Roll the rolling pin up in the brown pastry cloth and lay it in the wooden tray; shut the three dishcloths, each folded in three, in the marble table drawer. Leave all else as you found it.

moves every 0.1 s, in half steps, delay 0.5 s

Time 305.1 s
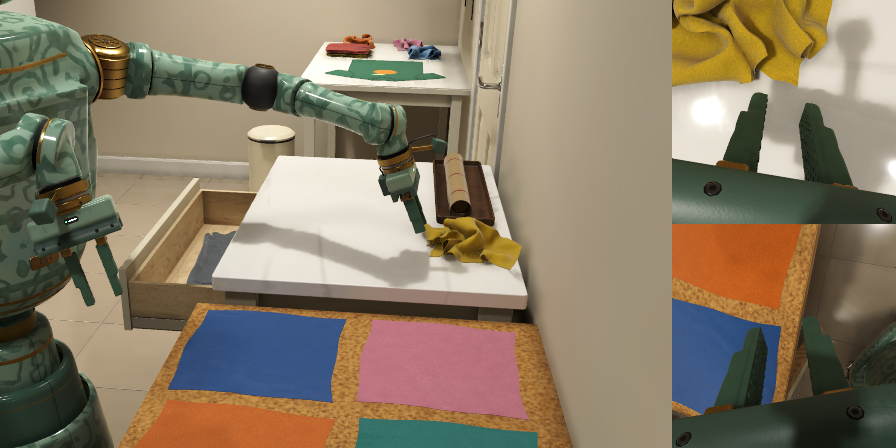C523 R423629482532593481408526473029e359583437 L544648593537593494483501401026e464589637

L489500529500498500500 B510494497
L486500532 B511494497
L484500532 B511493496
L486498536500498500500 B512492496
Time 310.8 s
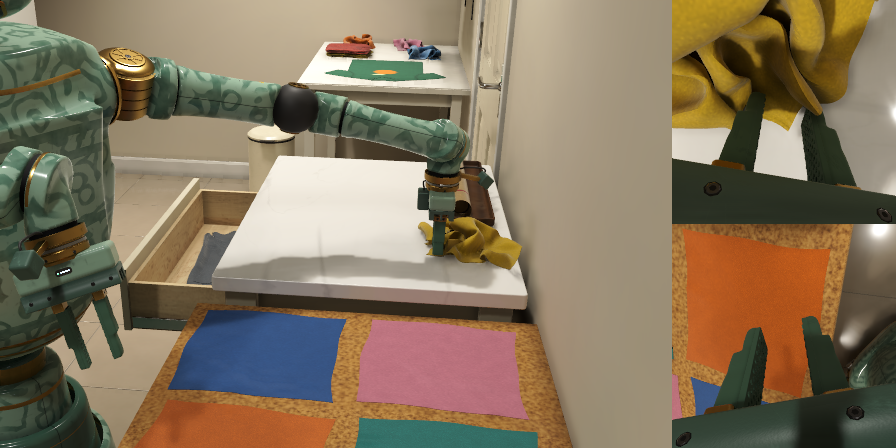C523 R432629444531593479406526479029e366583403 L553660593500600501489501401029e482591602

hold
hold
hold
hold
hold
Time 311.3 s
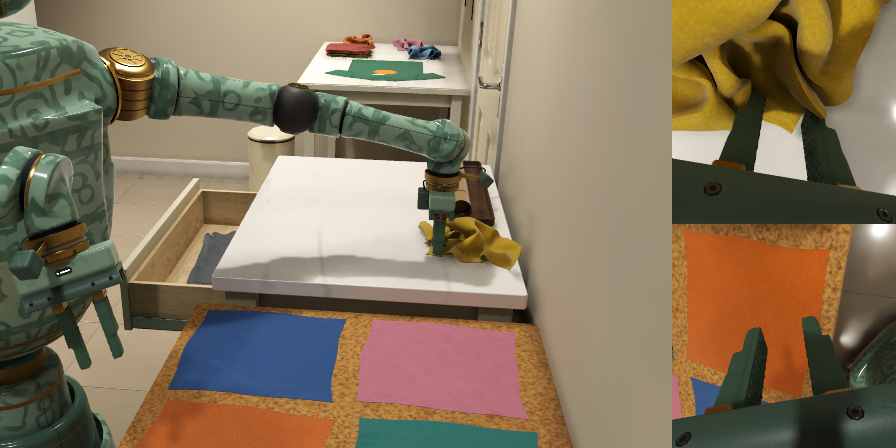C523 R432629444531593479406526479029e366583403 L553660594500600500489500401029e482591601

L500500500
L500502502
L500504500
L498506500
L498506500
L500504502
hold
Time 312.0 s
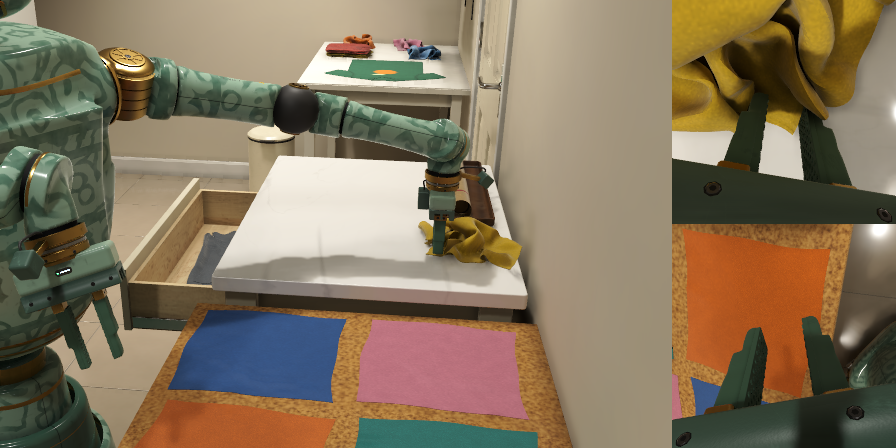C523 R432629444531593479406526479029e366583403 L553660594500600500489500401025e482591601

hold
L500504502498498500497
hold
L498504502500500500497
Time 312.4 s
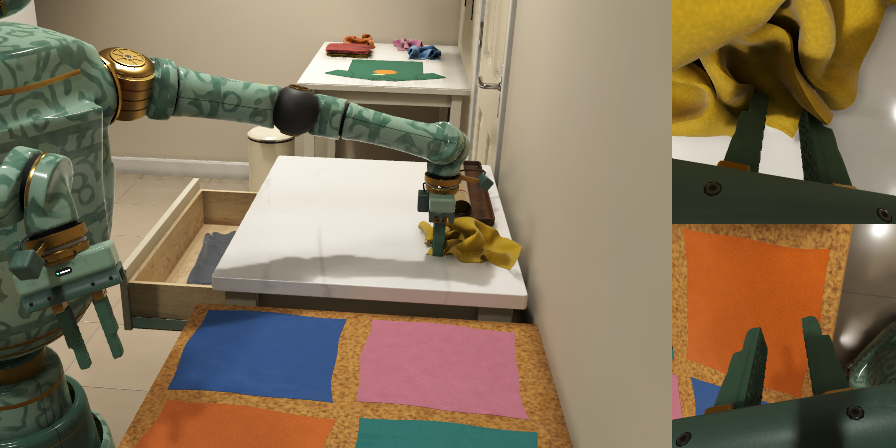C523 R432629444531593479406526479029e366583403 L553661594500600500489500401025e482591601

hold
L500504502500500500497
L500506502
L499506504500500502497
